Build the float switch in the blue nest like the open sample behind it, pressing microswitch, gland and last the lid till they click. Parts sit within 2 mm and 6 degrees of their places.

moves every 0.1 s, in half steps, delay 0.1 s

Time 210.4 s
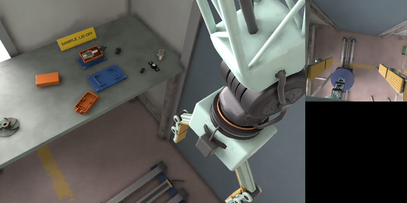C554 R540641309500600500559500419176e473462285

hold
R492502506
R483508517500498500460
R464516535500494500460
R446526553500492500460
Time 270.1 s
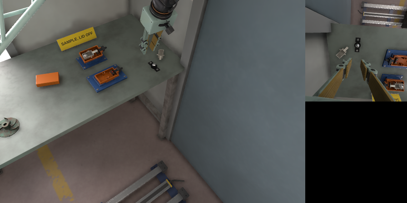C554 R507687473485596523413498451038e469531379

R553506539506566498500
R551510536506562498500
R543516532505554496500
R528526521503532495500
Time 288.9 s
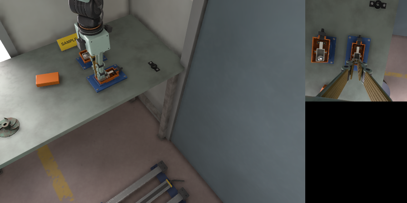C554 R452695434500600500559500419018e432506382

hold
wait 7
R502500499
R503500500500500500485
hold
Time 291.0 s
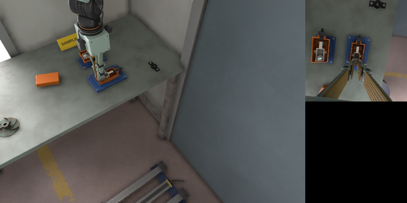C554 R452695434500600500559500419012e432506382

hold
hold
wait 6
R498500501
R498502501500500500486
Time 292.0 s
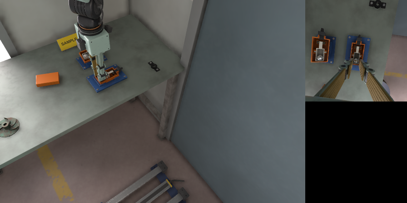C554 R452695434500600500559500419027e432506382

hold
hold
hold
hold
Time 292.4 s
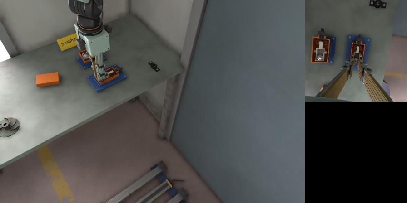C554 R451695434500600500559500419016e432506382

hold
hold
hold
R499500498
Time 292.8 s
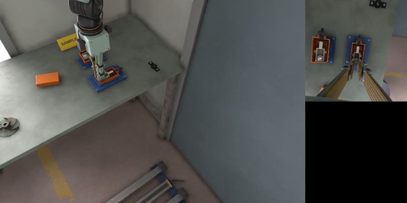C554 R451695434500600500559500419013e432506382

hold
R499500498
hold
hold
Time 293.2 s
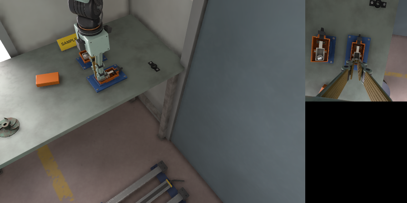C554 R451695434500600500559500419013e432506382

hold
R500500500500500500510
hold
hold
hold
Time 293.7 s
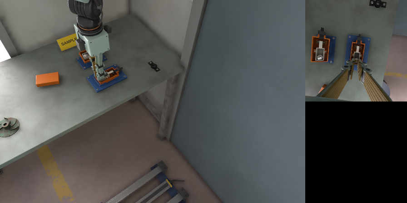C554 R451695434500600500559500419016e432506382

hold
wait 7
R497488500
R489476499500500500540
R459474498500506500540
